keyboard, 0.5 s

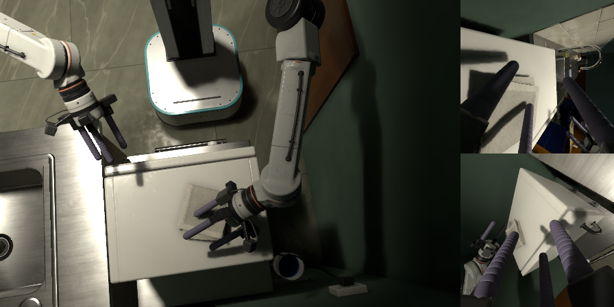R -293 890 223, 34 61 -71, -91 39 -10, 63. L -69 921 33, -76 52 -40, -48 -85 -20, 88. Camera 2038, 0 97 24, 100 -1 0

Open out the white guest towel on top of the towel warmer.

L> f8
